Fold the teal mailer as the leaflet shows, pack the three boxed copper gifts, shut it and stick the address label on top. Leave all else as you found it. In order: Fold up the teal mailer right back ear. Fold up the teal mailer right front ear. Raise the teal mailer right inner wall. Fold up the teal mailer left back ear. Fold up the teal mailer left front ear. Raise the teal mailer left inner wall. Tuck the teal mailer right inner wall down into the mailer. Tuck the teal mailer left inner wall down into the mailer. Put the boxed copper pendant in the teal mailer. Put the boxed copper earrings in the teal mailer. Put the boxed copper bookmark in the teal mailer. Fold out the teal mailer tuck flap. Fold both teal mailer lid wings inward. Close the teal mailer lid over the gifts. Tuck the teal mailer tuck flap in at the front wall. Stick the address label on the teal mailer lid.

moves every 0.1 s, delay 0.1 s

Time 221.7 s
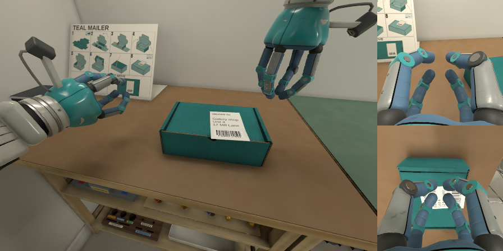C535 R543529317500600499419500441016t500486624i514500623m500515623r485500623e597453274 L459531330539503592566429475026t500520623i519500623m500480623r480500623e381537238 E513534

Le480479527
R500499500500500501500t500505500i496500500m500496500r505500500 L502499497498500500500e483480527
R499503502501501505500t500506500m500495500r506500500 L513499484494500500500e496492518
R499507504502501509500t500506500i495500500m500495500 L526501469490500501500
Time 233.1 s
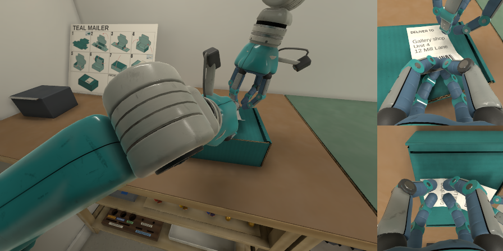C535 R531541332490599501418492443016t500485623i515500623m500515623r485500623e584467280 L518543316546546576569428503000t500507623i506500623m500493622r494500623e430548259 E513534

R483502507499500490500e461500507 L500500499
R481507505499500494500
R483509503
R491505501500500499500
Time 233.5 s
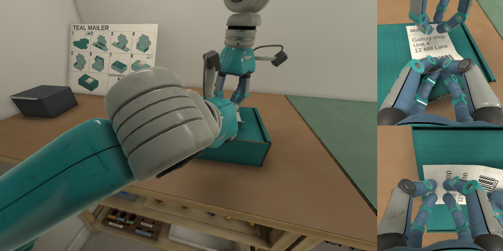C535 R524544335499600499418499443016t500485623i515500623m500515623r485500623e570469282 L518543316546546576569428503000t500507623i506500623m500493622r494500623e430548259 E513534

hold
hold
hold
hold
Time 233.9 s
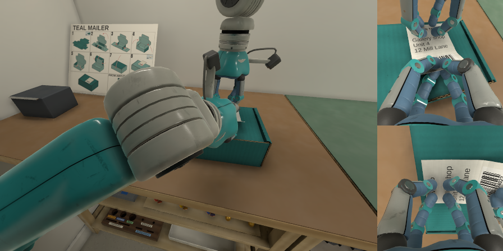C535 R523544335500600499418500443016t500485623i515500623m500515623r485500623e569469282 L518543316546546576569428503000t500507623i506500622m500493622r494500623e430548259 E513534

hold
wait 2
R500500500
R500503500
R500505499
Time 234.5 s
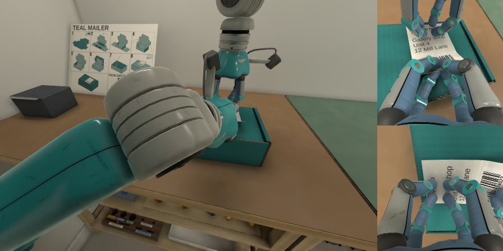C535 R523545335500600499418500443016t500485623i515500623m500515623r485500623e568470282 L518543316546546576569428503000t500507623i506500623m500493622r494500623e430548259 E513534

R500506499
R500506499 L500498499
R499507498
R499508498 Lt500490495i487501492m499511493r514501491
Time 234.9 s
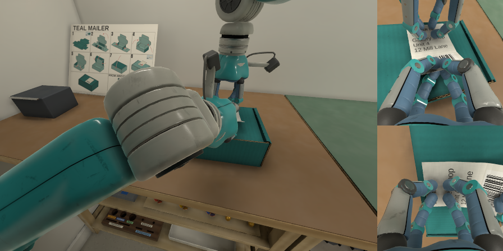C535 R523546336500600500417500443016t500486622i514500623m500515623r486500623e568471283 L518543316546546576569428502000t500507623i506500623m500493622r494500623e430548260 E513534

R500508498t500499501 Li487501492m499511493r514501491
Li487501492m499511493r514501491
R500509498 Li487501492m499511494r514501491
Rt500499502i500500501 Li487501492m499511493r514501491
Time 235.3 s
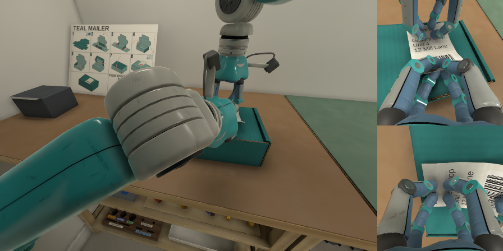C535 R523546336500600500417500444015t500486622i515500623m500515623r486500622e568471283 L518543316546546576569428502000t500506623i506500623m500493622r494500623e430548260 E513534

Rt500498502m500500501r498500501 Li487501492m499511493r514501491
Lt500489493i485501490m499513492r516501489
Ri501500501 Lt500490494i487501492m499511494r514501491
Li486501491m499512493r515501490
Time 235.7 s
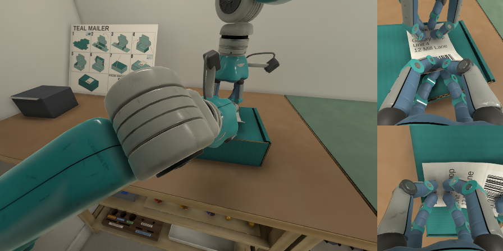C535 R523546336500600501417500444015t500486623i514500623m500515623r486500623e568471283 L518543316546546576569428502000t500506623i506500623m500493622r494500623e430548260 E513534

Rt500497502r498500502 Lt500489493i484501490m499514492r517501489
Lt500491494i487501492m499511493r514501491
Lt500489494i485501491m499513493r516501490
Rt500496502i502500501 Lt500488493i483501489m499515491r518501488
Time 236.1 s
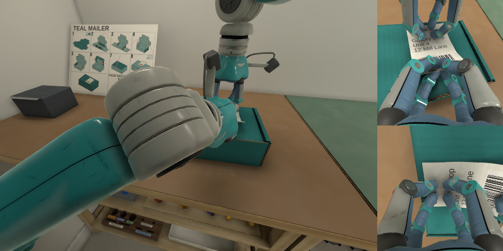C535 R523546336500600501417500444015t500486623i514500623m500514623r486500623e568471283 L518543316546546576569428502000t500506623i506500623m500493622r494500623e430548260 E513534

Lt500493496i490501494m499509495r511501493
Rm500501500r497500501 Lt500499499i498500499m500502499r502500499
Lt500501500i501500500m500499500r499500500
Lt500502500i502500500m500497500r497500500
Rt500495502 L500499500t500503500i503500500m500496500r496500500
Lt500506500i506500500m500494500r492500500
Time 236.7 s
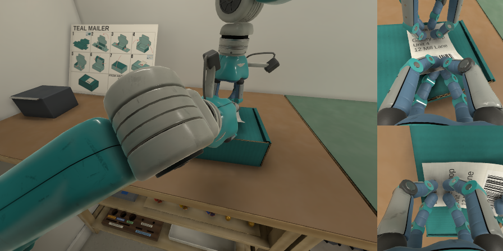C535 R523546336500600501417501444015t500487623i514500623m500515623r486500623e568471283 L518543316546546576569428503005t500509623i509500623m500491623r492500623e430548260 E513534

Rr497500502 Lt500506500i508500500r491500500
Rt500494502i503500501 Lr490500501
Rr496500502 Li503500500m500498501r491500501
Lt500501500m500498501r492500501
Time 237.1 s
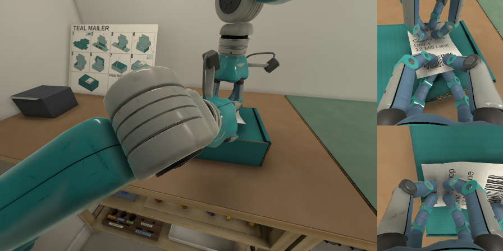C535 R523546336500600500418500443015t500486623i514500623m500515623r486500623e568471283 L518543316545546576569428503015t500515623i516500623m500486622r486500622e430548260 E513534

Lm500497501
Rt500494503m500501501 L501498499
Rr495500502 L501497499
L501497498
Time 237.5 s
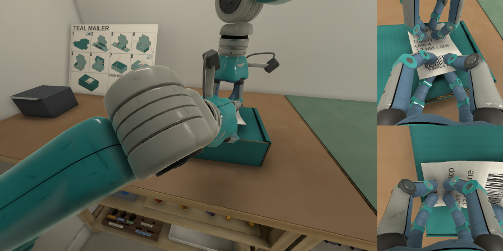C535 R523546336500600500418500443015t500486623i515500623m500514623r486500623e568471283 L518543316545546576569428503018t500515623i516500623m500484623r483500622e430548260 E513534

L501497498m500500499r497500502
Rr494500503 L501497498m500501500
L500496497m500501500
Rm500502501 L500496496r498500501
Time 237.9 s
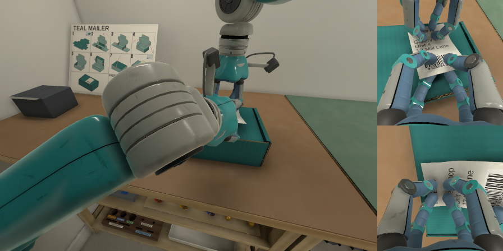C535 R523546336500600500418500443015t500486623i515500623m500514623r486500623e568471283 L518542316545546576569428503018t500515623i516500623m500484623r482500623e430548260 E513534

Rt500493503 L500496494
Rr493500503 L500496493r499500500
Rt500493504 L499500502r502500499
L500502507r503500499
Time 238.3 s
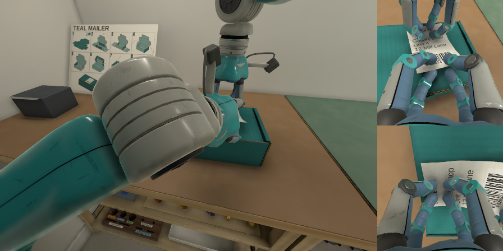C535 R523546336500600501418500443015t500486623i515500623m500514623r486500623e568471283 L518541314546546576569427502018t500515623i516500623m500484623r481500624e430548259 E513534

Ri503500502
Rr493500503
Rt500492503r493500503
Ri502500501
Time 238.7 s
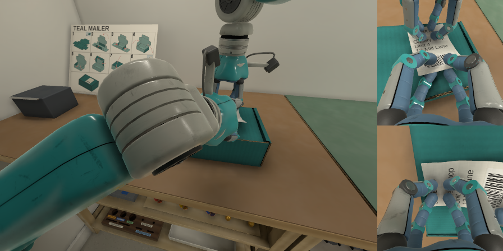C535 R523546336500600501417501444016t500486623i515500623m500515623r486500623e568471283 L518542316546546576569428502018t500515623i516500623m500484623r484500623e430548260 E513534

L501500500
Rr493500503 L501500498
Rt500492503 L500499497
L499498496
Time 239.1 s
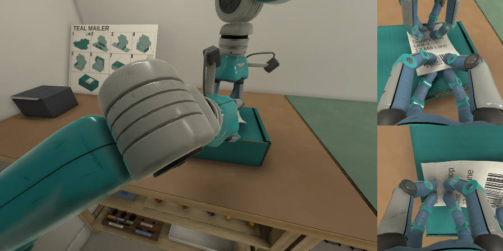C535 R523546336500600501418500443016t500486623i515500623m500515623r486500623e568471283 L518542315546546576569428502018t500515623i516500623m500484623r484500623e430548259 E513534

L499499496
Rt500491503r492500503 L499499497
L499499497
L499499496
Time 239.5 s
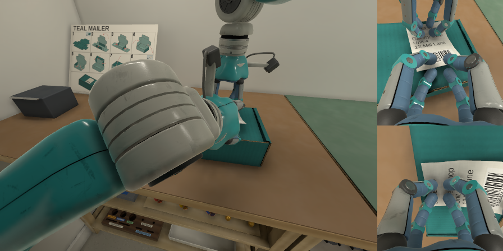C535 R523546336500600501417500443016t500486623i515500623m500515623r486500623e568471283 L518541313546546576569428502018t500515623i516500623m500484623r484500623e430549258 E513534

L499499495
L499498495
L499498495
Rm500501500
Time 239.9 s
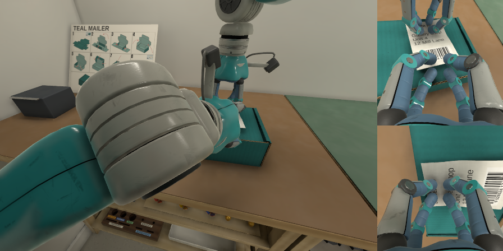C535 R523546336500600501417500443017t500485623i515500623m500515623r486500623e568471283 L517541310546546576569428502018t500515623i516500623m500484623r484500623e430549256 E513534

L500499500
Ri501500500
Rm500500501
Ri501500501m500499500
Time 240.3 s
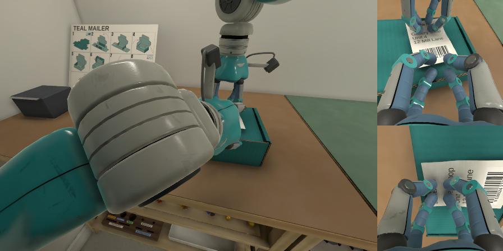C535 R523546336500600501417500444017t500485623i515500623m500515623r486500623e568471283 L517541310546546576569428502018t500515623i516500623m500484623r484500623e430549256 E513534

L500499501
Rr492500503 L500499502
L500500503
hold
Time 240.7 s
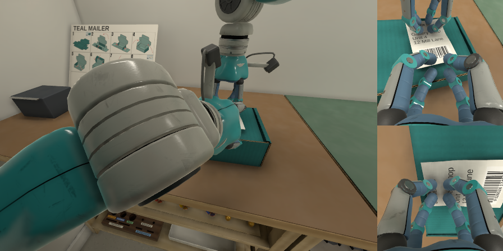C535 R523546336500600501417500444017t500485623i515500623m500515623r485500623e568471283 L517541310546546576569428502018t500515623i516500623m500484623r484500623e430549257 E513534

Rt500493504
Rt500493503
hold
R500508499t500493503 L493496498502499500500
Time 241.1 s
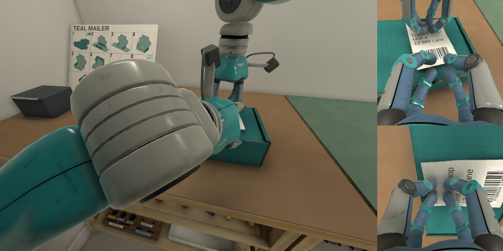C535 R523546336500600501417500444017t500485623i515500623m500515623r485500623e568471283 L517541310546546576569428502018t500515623i516500623m500484623r484500623e430549257 E513534

R500505499 L478488492506498500500
R500500498t500494503 L464483493509496500500
R500495498i501500500 L458483502512496499500
R500493495i499500499 L457486511514497499500e454494496
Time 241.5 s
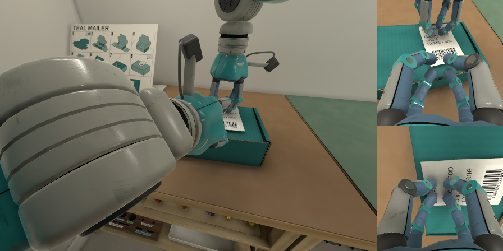C535 R523545335500600500418500443020t500482625i516500624m500515623r481500625e569470283 L506536308543538582569427498018t500515623i516500623m500484623r484500623e419550252 E513534

R498493486t500502499r502500499 L456488517514498498500e449489498
R496496480t500505498r506500498 L455490520513499497500e448485497
R497501480t500505498r507500498 L456493520511499498500e450482494
R499505486t500503498r505500498 L456496521510499498500
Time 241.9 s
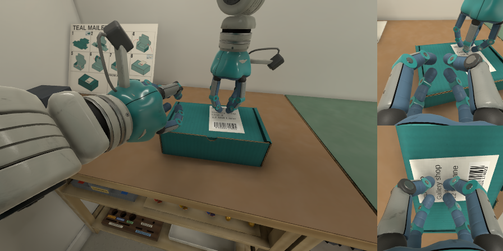C535 R522544329500600500418500443019t500483625i515500623m500515623r482500625e573467282 L486531317542519589567427485018t500515623i516500623m500484623r484500623e396543251 E513534

R499507493 L456499520509500498500
R500508498t500501499 L454502520508500499500
R500507499 L454503519507500499500
R500508499 L463503515505500499500
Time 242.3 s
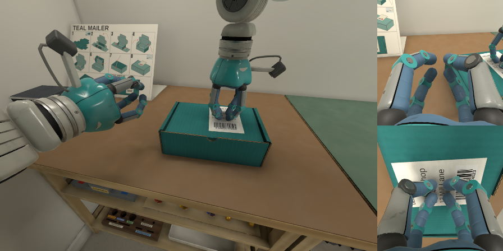C535 R522546327500600500418500443016t500486623i515500623m500514623r486500623e574468282 L467530326542507591565428475018t500515623i516500623m500484623r484500623e378534245 E513534

L482502508
R500508499r499500501
Rt500499501 L500499501
hold
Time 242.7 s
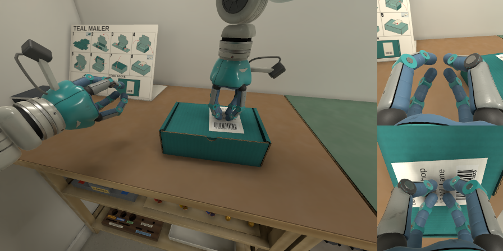C535 R522547327500600500417500444016t500486623i515500623m500514623r486500623e574468282 L459531329542503591565429473018t500515623i516500623m500484623r484500623e376532243 E513534

Rm500501500
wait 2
R500504499t500499502i500500501
R500500499r498500502
R500495499
R499491497
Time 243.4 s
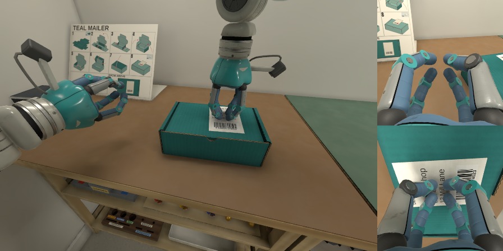C535 R522546326500600500418500443017t500485624i515500624m500515623r484500624e574467282 L459531329542504591565429473018t500515623i516500623m500484623r484500623e375532242 E513534

R499491489i500500499r500500499 L500499499
R498495480t500500499r501500499
R497500479e506493499
R498503483499500500500e504496499
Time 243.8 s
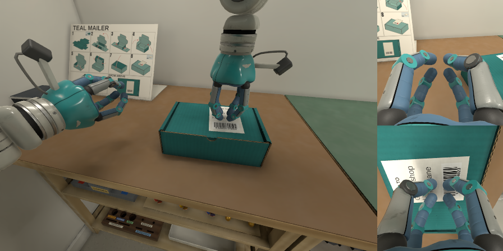C535 R521544320500600500418500443017t500485624i514500623m500515623r485500624e577464281 L459531329542504591565429473018t500515623i516500623m500484623r484500623e375532243 E513534

R498506490e500500500
R499508496e498505501
R500508499
R500507499
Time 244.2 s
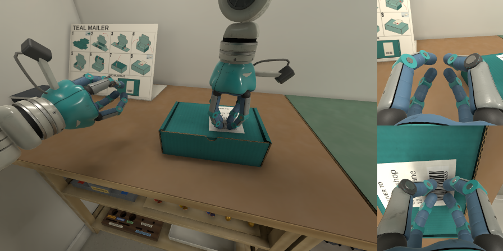C535 R520547318500600499418500443017t500485623i515500623m500515623r485500623e577465282 L459531329542503591565429473018t500515623i516500623m500484623r484500623e376532243 E513534

R500508499
hold
hold
Rt500499501m500499500
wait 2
R500503499t500488501i509500500m500510500r488500501 Lt500509500i508500500m500492500r492500500
R500498499t500481501i514500500m500517500r481500501 Lt500513500i513500500m500487500r488500500
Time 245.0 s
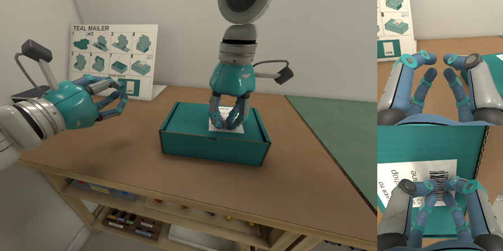C535 R520547318500600500418500443017t500485622i516500623m500516623r485500622e577465282 L459531329542503591565429473020t500517623i517500623m500483623r483500623e376532243 E513534

R500491499t500479500m500514500r479500500
R502483499t500484500m500508500r484500500
R510473498t500499500r497500500
R519466497t500505500r503500500 Lt500501500r498500500
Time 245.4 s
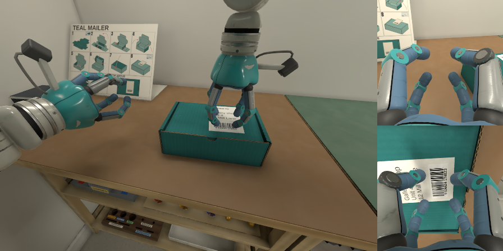C535 R522540317500600499418499443051t500465623i528500623m500529623r466500623e580461281 L459531329542503591565429473043t500528623i528500623m500472623r472500623e376532243 E513534

R528469498r505500500e526476490
R534474499
R538480499t500502500r502500500
R540486498
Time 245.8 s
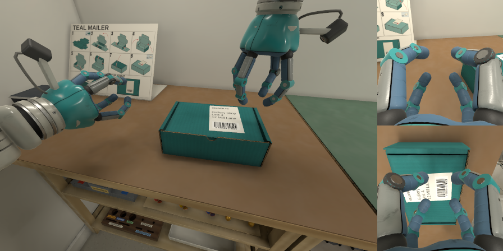C535 R536529317500600499418499443045t500471623i529500623m500529623r471500623e592453276 L459531329542503591565429473044t500529623i529500623m500472623r471500623e376532243 E513534

R542490497
R540492497
R524495498
R508498499
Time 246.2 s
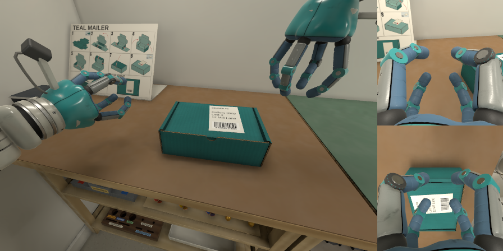C535 R552525316500600499418499443044t500472623i529500623m500529623r471500623e604451270 L459531329542503591565429473044t500529623i529500623m500472623r471500623e375532243 E513534

hold
hold
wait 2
L500498499
L500498498
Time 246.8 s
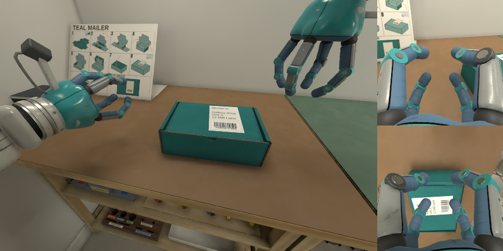C535 R552526316500600499418499443044t500472623i529500623m500529623r471500623e604452270 L459531329542504591565429473044t500529623i529500623m500472623r471500623e376532243 E513534

hold
hold
hold
hold
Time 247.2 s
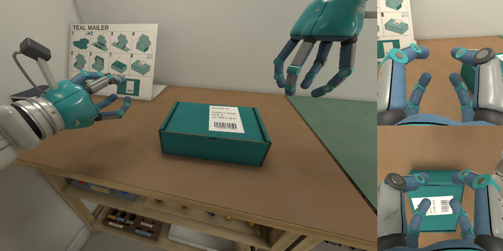C535 R552526316500600499418499443044t500472623i529500623m500529623r471500623e604452270 L460531328542504591565429473044t500529623i529500623m500472623r471500623e375532243 E513534

hold
hold
hold
hold
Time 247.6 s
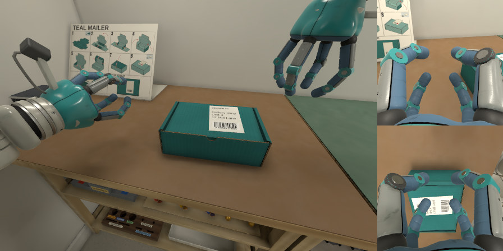C535 R552526316500600499418499443044t500472623i529500623m500529623r471500623e604452270 L459531328542504591565429473044t500529623i529500623m500472623r471500623e375532243 E513534

hold
